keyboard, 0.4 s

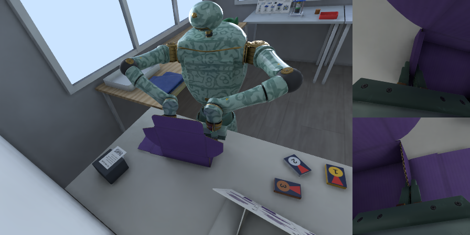R -149 703 618, -18 87 -47, -94 0 35, 3. L 69 682 536, -8 97 -23, -93 0 36, 11. Base. Camera 1508, -10 65 75, 99 15 0

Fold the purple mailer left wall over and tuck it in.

R> x3 L> f5 s2 k14 e1 j2 z15
